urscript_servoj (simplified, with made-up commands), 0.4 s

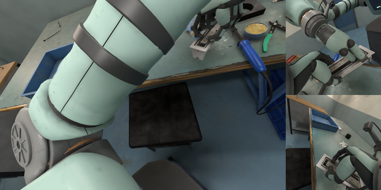R joints 119 10 -58 48 -98 92 131, 536 205 97, -30 -2 -96, 0 100 -3, 5, tips 16 25 91, 17 48 92, 5 38 53. L joints 145 12 139 75 30 134 10, 607 208 90, -24 -6 -97, -10 99 -4, 32, tips 11 -16 104, 18 -61 105, 4 -61 105. Torso joints 57. Camera 260 62 355, 16 54 -83, 67 -68 -31
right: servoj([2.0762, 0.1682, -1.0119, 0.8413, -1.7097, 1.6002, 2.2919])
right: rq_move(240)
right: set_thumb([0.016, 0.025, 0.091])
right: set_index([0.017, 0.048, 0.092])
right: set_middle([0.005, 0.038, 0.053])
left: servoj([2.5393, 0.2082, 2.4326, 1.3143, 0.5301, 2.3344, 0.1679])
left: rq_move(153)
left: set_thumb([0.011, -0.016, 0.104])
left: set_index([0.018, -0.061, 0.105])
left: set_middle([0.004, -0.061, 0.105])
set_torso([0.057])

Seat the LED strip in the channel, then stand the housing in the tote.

right: servoj([2.0788, 0.1702, -1.0110, 0.8497, -1.7104, 1.5993, 2.3013])
right: rq_move(255)
right: set_thumb([0.017, 0.038, 0.085])
right: set_index([0.017, 0.037, 0.086])
left: servoj([2.5395, 0.2087, 2.4330, 1.3138, 0.5289, 2.3352, 0.1682])
left: rq_move(201)
left: set_thumb([0.014, -0.035, 0.100])
left: set_index([0.018, -0.049, 0.102])
left: set_middle([0.004, -0.053, 0.103])
